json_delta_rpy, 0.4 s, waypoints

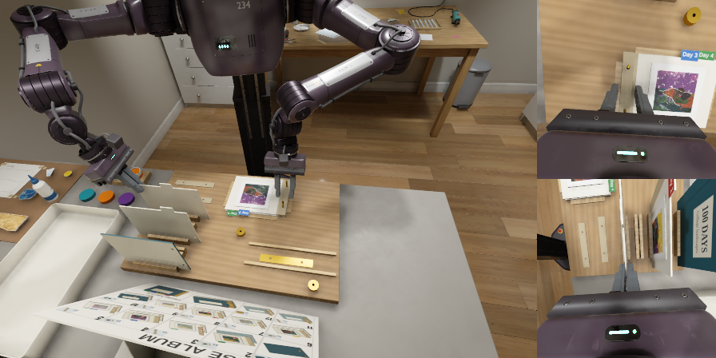R 505 -279 151, 7 37 -93, 98 -19 -1, 2. L 476 108 48, 33 -7 -94, -21 -98 0, 30. Base. Camera 984 96 663, -68 -4 -73, 2 100 -8

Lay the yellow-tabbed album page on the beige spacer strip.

{"right": {"position": {"x": 0.4, "y": 0.2, "z": 7.0}, "rotation": {"roll": 0.5, "pitch": -0.2, "yaw": -0.5}, "grip": 0.00}, "left": {"position": {"x": 0.3, "y": 0.1, "z": 12.5}, "rotation": {"roll": -0.2, "pitch": -0.4, "yaw": 0.4}}}
